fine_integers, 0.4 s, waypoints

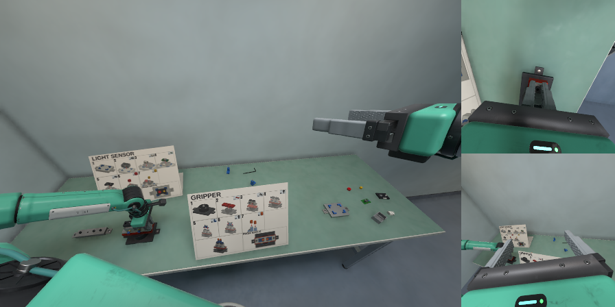R 436 -102 1507, 64 70 -32, 71 -69 -11, 110. L 361 469 936, 0 2 -100, -92 -38 0, 13. Base. Head 15 40. Camera 137 24 1638, 74 20 -64, 26 -96 0
43635,-10234,150671,-20483,-7743,-14024,11000,36112,46866,93562,-26021,17402,197,1325,0,0,0,2672,6899

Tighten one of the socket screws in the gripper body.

43644,-10241,150659,-20473,-7739,-14035,11000,36370,47031,93568,-29204,11369,191,1326,-1,2,3,2672,6899
